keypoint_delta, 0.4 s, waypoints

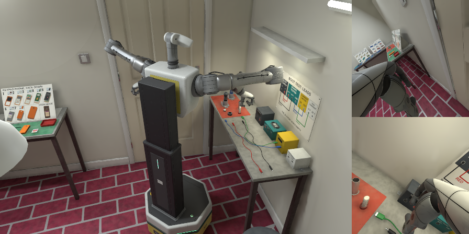R 493 956 1625, 3 100 2, 99 -4 14, 14, tips 16 30 122, 18 72 124, 7 47 80, -11 44 72. L -357 912 1806, -5 100 8, 100 5 -1, 15, tips 16 -29 122, 18 -73 124, 7 -47 80, -11 -43 71. Base. Camera 1894, -3 53 85, 100 5 0

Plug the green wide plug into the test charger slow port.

R500500500505500500496500499t499501499i500500500m500500500r500500500 L500500500496500500505500500t500500500i500500500m500500500r500500500 B500502514
